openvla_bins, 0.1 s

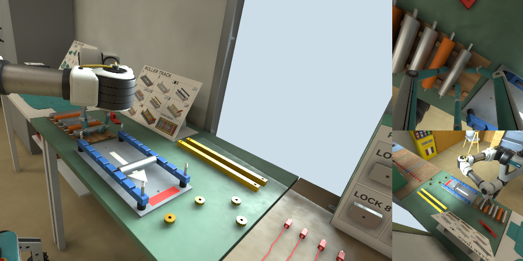R -439 1 935, -15 91 39, 77 36 -53, 49, tips 0 -35 199, 26 15 199, -24 14 200. Base. Camera 453, 16 -91 -38

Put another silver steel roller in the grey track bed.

128 128 128 128 128 128 65 128 128 128 127 127 128 129 127 128 128 128 128
